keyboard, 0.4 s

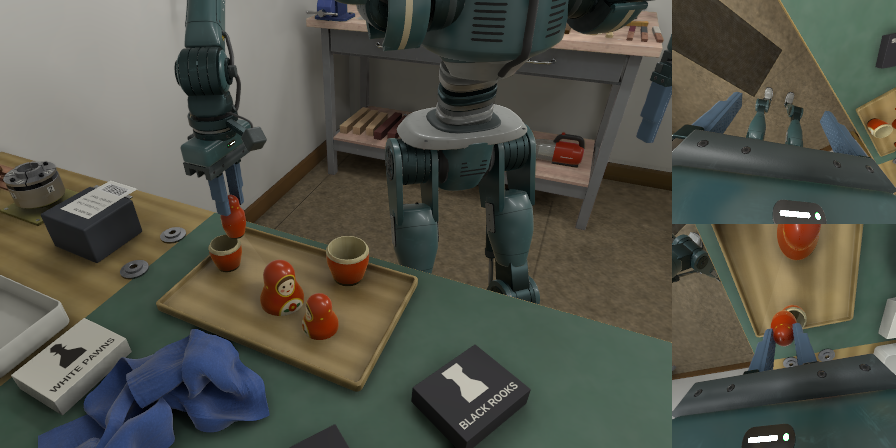R -184 407 643, 0 100 0, -44 0 -90, 26. L 442 265 567, 0 100 0, -98 0 -20, 110. Base. Camera 540, -2 58 82, 100 3 0

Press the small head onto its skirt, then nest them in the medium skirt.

R> a17 s3 e35 x10
